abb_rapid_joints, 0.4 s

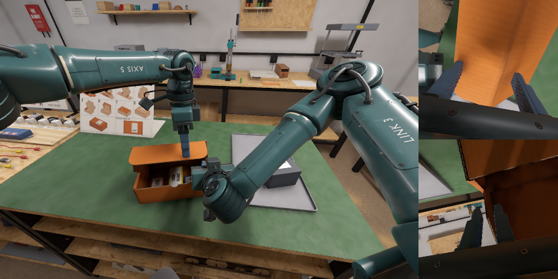R joints 107 23 -126 134 -155 94 130, 459 -105 124, 90 -8 -44, 10 99 2, 18. L joints 114 -1 -108 63 -56 89 -36, 482 -43 196, -11 1 -99, 99 -9 -11, 74. Torso joints 405. Base. Camera 115 -21 470, 79 -20 -58, -24 -97 0
T_ROB_R: MoveAbsJ [107.2,23.1,-126.0,133.7,-154.7,93.9,129.7], vmax, fine, tool0;
T_ROB_R: g_MoveTo 18.3;
T_ROB_L: MoveAbsJ [113.6,-1.1,-108.3,63.5,-55.7,88.8,-36.2], vmax, fine, tool0;
T_ROB_L: g_MoveTo 73.8;
Set_torso [405.4];
Set_base [0.0,0.0,0.0];

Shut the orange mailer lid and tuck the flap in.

T_ROB_R: MoveAbsJ [116.0,38.0,-121.4,136.8,-135.3,76.9,112.0], vmax, fine, tool0;
T_ROB_R: g_MoveTo 0.4;
T_ROB_L: MoveAbsJ [113.2,-0.7,-108.5,65.2,-56.1,87.7,-35.7], vmax, fine, tool0;
